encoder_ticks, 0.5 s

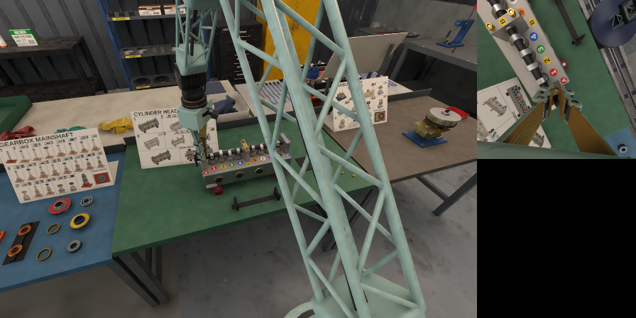R joints -12 37 106 0 36 -42, 760 148 1013, 0 0 -100, -80 59 0, 12. Torso joints 186. Base. Head -16 43. Camera 59 187 1621, 70 -20 -68, -28 -96 0
1917,2474,3257,2045,2463,1573,12,186,0,0,2048,1866,2539

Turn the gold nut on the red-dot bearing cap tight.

1917,2474,3255,2046,2465,2097,0,186,0,0,2048,1866,2539
